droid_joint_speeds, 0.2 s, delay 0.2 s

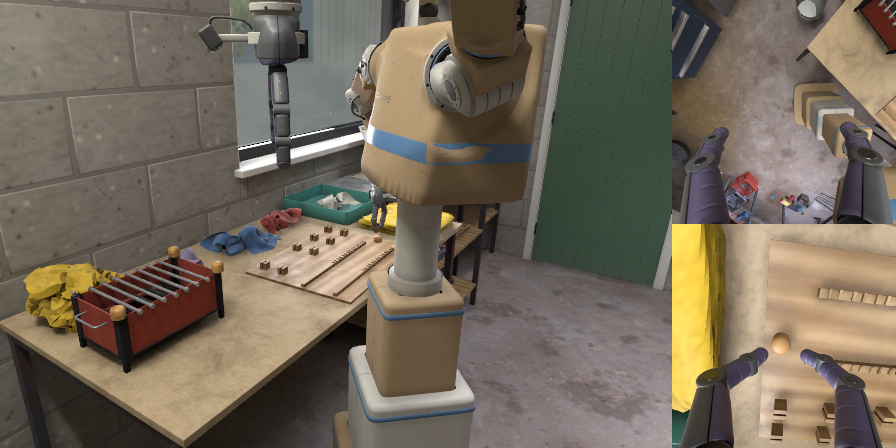R joints 1 74 -125 62 33 9 52, -81 -641 69, 0 1 -100, 59 81 1, 37, tips 0 -27 146, 0 27 147. L joints 157 42 -135 110 -84 44 -129, 320 359 560, 0 0 -100, 0 -100 0, 126, tips 0 75 146, 0 -74 147. Torso joints 724. Base. Camera 351 966 672, -16 -93 -34, -99 16 1

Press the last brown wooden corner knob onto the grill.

[-0.01, -0.01, 0.00, -0.02, 0.00, 0.01, 0.01, 0.71, 0.000, 0.000, 0.000, 0.000, 0.000, 0.000, 0.00, -0.01, 0.01, 0.00, 0.00, 0.00, 0.01, 0.00, 0.000, 0.000, 0.000, 0.000, 0.000, 0.000, 0.000, 0.000, 0.000, 0.00]
